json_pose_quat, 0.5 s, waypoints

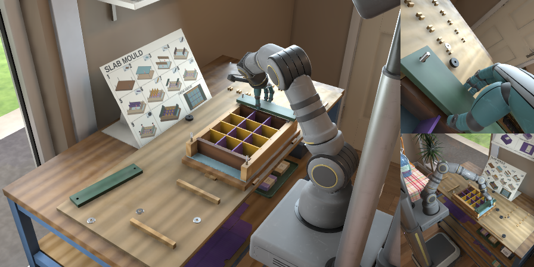R 426 -317 104, -7 -1 -100, 0 -100 1, 44, tips 13 11 104, 18 66 105, 3 67 105. Base. Camera -187 883 879, 49 -67 -56, -81 -59 -1
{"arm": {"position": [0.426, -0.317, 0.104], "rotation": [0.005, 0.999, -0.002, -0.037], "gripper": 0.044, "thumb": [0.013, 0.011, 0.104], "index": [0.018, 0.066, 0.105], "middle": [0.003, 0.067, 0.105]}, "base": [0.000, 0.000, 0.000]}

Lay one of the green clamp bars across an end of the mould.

{"arm": {"position": [0.425, -0.316, 0.099], "gripper": 0.049, "thumb": [0.013, 0.007, 0.105], "index": [0.018, 0.070, 0.105], "middle": [0.003, 0.070, 0.106]}}
